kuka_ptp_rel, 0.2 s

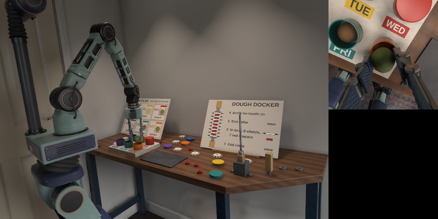R joints -3 33 11 122 -13 26 -26, 426 86 94, 0 0 -100, 76 -64 0, 40. Torso joints 392. Base. Camera -298 -1020 472, 65 74 -17, 74 -66 -8

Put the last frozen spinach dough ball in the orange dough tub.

PTP_REL {A1 -0.42, A2 1.00, A3 -0.43, A4 0.04, A5 -0.37, A6 -1.08, A7 0.40}
GRIP(39.7)
